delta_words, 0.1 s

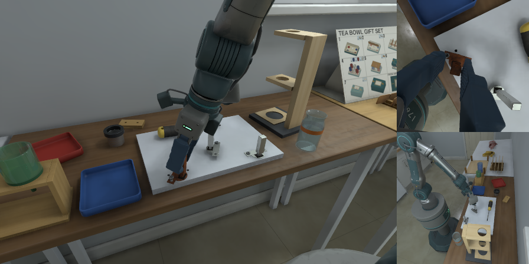R -35 310 389, -30 95 11, 34 0 94, 32. Base. Camera 378, 0 53 85, 100 -1 0

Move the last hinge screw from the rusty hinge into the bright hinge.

R right 2 up 31 tipaway 1 ccw 4 close 6 B500500500
